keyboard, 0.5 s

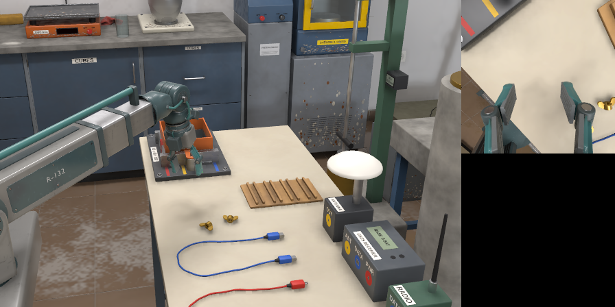R -118 709 1408, 13 98 16, 93 -7 -35, 58. Base. Camera 804, 0 43 90, 100 0 0

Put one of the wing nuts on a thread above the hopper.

> d41 f24 s116 i6 e14
